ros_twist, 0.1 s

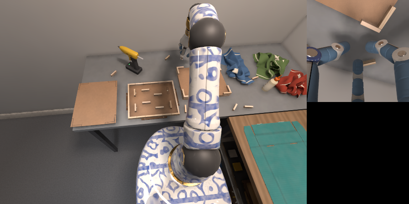R 650 -106 106, 7 2 -100, 8 100 2, 28, tips 0 -22 147, 19 11 147, -19 11 147. Base. Head -6 60. Camera 6 144 703, 49 -5 -87, -10 -100 0

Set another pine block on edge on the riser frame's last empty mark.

twist: {linear: {x: 0.079, y: -0.281, z: -0.036}, angular: {x: -0.34, y: -0.16, z: 1.24}}
gripper: {position: 0.028}
thumb: {thumb_x: 0.000, thumb_y: 0.000, thumb_z: 0.000}
index: {index_x: 0.000, index_y: 0.000, index_z: 0.000}
middle: {middle_x: 0.000, middle_y: 0.000, middle_z: 0.000}
cmd_vel: {linear: {x: 0.000, y: 0.000}, angular: {z: 0.00}}
head: {pan: 0.00, tilt: 0.00}
